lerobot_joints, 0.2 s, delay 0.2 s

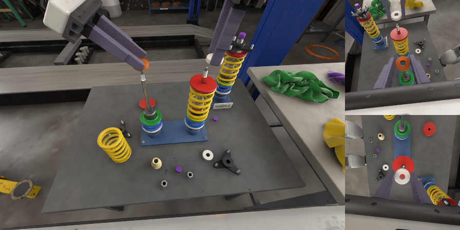R joints 111 32 -82 84 -69 103 -25, 478 -133 1098, 1 13 -99, 99 -13 -1, 43. L joints 87 42 -61 94 -64 81 -34, 474 59 1095, 0 -70 -71, -100 0 1, 41. Torso joints 321. Base. Head -3 52. Camera 145 -4 1283, 61 -4 -79, -6 -100 0
{"right_j1.pos": 111.0, "right_j2.pos": 32.4, "right_j3.pos": -82.4, "right_j4.pos": 84.3, "right_j5.pos": -69.4, "right_j6.pos": 103.2, "right_j7.pos": -25.3, "right_grip.pos": 33, "left_j1.pos": 86.9, "left_j2.pos": 42.0, "left_j3.pos": -60.7, "left_j4.pos": 93.9, "left_j5.pos": -63.9, "left_j6.pos": 80.8, "left_j7.pos": -34.2, "left_grip.pos": 32, "t1.pos": 321.3, "forward.pos": 0.0, "left.pos": 0.0, "turn_left.pos": 0.0, "pan.pos": -3.5, "tilt.pos": 52.1}

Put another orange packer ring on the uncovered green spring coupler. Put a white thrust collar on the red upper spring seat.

{"right_j1.pos": 110.0, "right_j2.pos": 30.3, "right_j3.pos": -82.5, "right_j4.pos": 84.0, "right_j5.pos": -70.2, "right_j6.pos": 101.5, "right_j7.pos": -24.1, "right_grip.pos": 25, "left_j1.pos": 86.5, "left_j2.pos": 42.2, "left_j3.pos": -60.7, "left_j4.pos": 94.0, "left_j5.pos": -64.3, "left_j6.pos": 80.4, "left_j7.pos": -34.7, "left_grip.pos": 25, "t1.pos": 321.4, "forward.pos": 0.0, "left.pos": 0.0, "turn_left.pos": 0.0, "pan.pos": -3.5, "tilt.pos": 52.1}
